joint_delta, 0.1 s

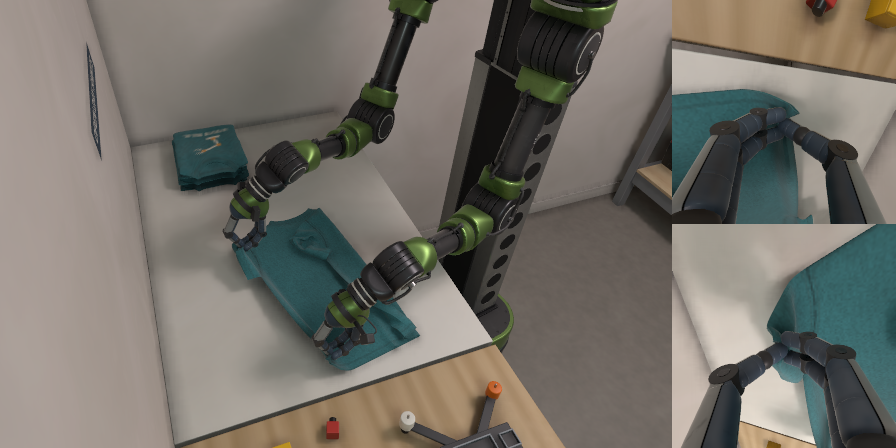R joints -23 22 84 -25 -57 -149, 682 -25 882, 25 0 -97, -97 7 -25, 0, tips 0 -5 141, 12 5 144, -12 5 144. L joints 15 9 98 22 -51 152, 641 324 862, 33 0 -94, 94 -12 33, 0, tips 0 3 140, 12 -6 143, -12 -6 143. Torso joints 612. Base. Camera 953 839 1791, -38 -62 -69, -86 50 2

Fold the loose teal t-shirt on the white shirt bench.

R482447585466506518500t500519488i500483492m500484492 L509464534533536471500t500483490i500516492m500516492 B500500500
